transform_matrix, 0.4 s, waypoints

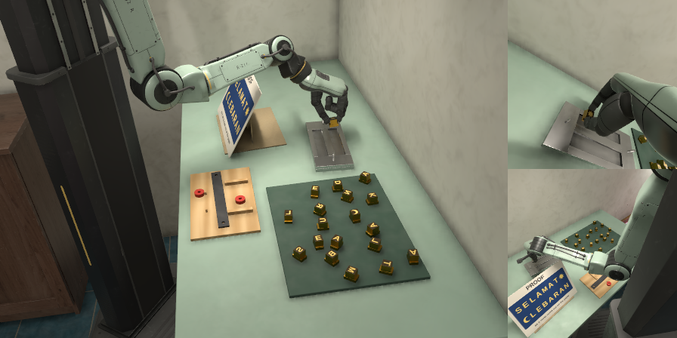R 376 436 60, 9 5 -99, 89 43 11, 5, tips 19 40 148, 21 74 149, 8 54 76, -13 51 67. Base. Camera 847 -740 757, -45 70 -56, 87 49 -8
matrix: -0.438 0.894 0.091 0.376 0.899 0.435 0.054 0.436 0.009 0.106 -0.994 0.060; gripper: 0.005; thumb: 0.019 0.040 0.148; index: 0.021 0.074 0.149; middle: 0.008 0.054 0.076; ring: -0.013 0.051 0.067
base: 0.000 0.000 0.000

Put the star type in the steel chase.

matrix: -0.446 0.890 0.090 0.376 0.895 0.443 0.057 0.437 0.011 0.106 -0.994 0.050; gripper: 0.000; thumb: 0.020 0.048 0.146; index: 0.022 0.066 0.147; middle: 0.008 0.054 0.075
base: 0.000 0.000 -0.001
